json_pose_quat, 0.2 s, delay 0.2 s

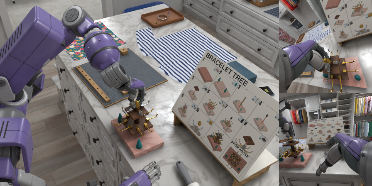R 474 -220 1041, 19 75 -64, 91 11 41, 96, tips 15 -12 123, 21 106 124, 4 106 125, -13 107 122. L 509 74 1091, 0 0 -100, -71 -71 0, 17, tips 15 -30 124, 24 -62 125, 6 -62 125, -10 -43 56. Base. Camera 388 -826 1904, 11 76 -64, 99 -15 0
{"right": {"position": [0.474, -0.220, 1.041], "rotation": [0.158, -0.537, -0.729, -0.395], "gripper": 0.096, "thumb": [0.015, -0.012, 0.123], "index": [0.021, 0.106, 0.124], "middle": [0.004, 0.106, 0.125], "ring": [-0.013, 0.107, 0.122]}, "left": {"position": [0.509, 0.074, 1.091], "rotation": [0.001, -0.924, 0.382, 0.002], "gripper": 0.017, "thumb": [0.015, -0.030, 0.124], "index": [0.024, -0.062, 0.125], "middle": [0.006, -0.062, 0.125], "ring": [-0.010, -0.043, 0.056]}, "base": [0.000, 0.000, 0.000]}

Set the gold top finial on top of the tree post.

{"right": {"rotation": [0.157, -0.537, -0.729, -0.395]}, "left": {"position": [0.508, 0.073, 1.092], "rotation": [-0.004, -0.675, 0.738, 0.000], "gripper": 0.001, "thumb": [0.017, -0.052, 0.117], "index": [0.022, -0.050, 0.121], "middle": [0.006, -0.052, 0.121]}}
